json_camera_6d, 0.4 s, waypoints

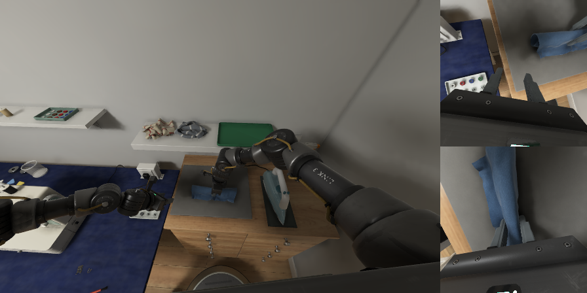R -34 250 814, -21 68 70, 6 -71 71, 25. L -261 252 720, 26 25 93, 88 34 -34, 47. Base. Head -5 45. Camera 1645, 0 -71 -71
{"right": {"position": [-0.034, 0.250, 0.814], "rotation": [-0.976, -0.191, -0.106, 0.061, -0.706, 0.706], "gripper": 0.025}, "left": {"position": [-0.261, 0.252, 0.720], "rotation": [0.405, -0.904, 0.133, 0.877, 0.344, -0.336], "gripper": 0.047}, "base": [0.000, 0.000, 0.000], "head": [-0.087, 0.787]}

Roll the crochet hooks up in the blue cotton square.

{"right": {"position": [-0.033, 0.251, 0.815], "rotation": [-0.976, -0.191, -0.105, 0.062, -0.706, 0.706], "gripper": 0.023}, "left": {"position": [-0.261, 0.252, 0.720], "rotation": [0.405, -0.904, 0.133, 0.877, 0.344, -0.336], "gripper": 0.047}, "base": [0.000, 0.000, 0.000], "head": [-0.087, 0.787]}
